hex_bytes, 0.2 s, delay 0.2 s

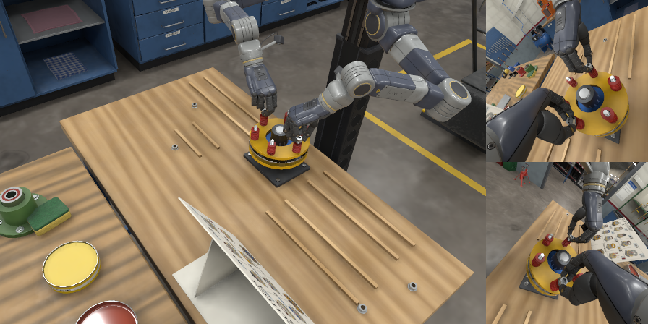R 93 730 985, 1 100 0, 45 -1 -89, 12, tips 14 35 124, 23 63 125, 7 60 124, -10 41 59, -21 41 54. L 185 730 862, -1 100 -2, 99 1 -11, 12, tips 15 -31 124, 23 -58 125, 6 -58 125, -10 -42 58, -21 -41 53. Base. Camera 896, 3 70 72, 100 -4 0

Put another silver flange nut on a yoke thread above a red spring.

800800800800800800D1D7FE7D48027FB83280280082D801800800800800800800800800800800800800D2F7FC82F8038047D58028007D8803800800800800800800800800800
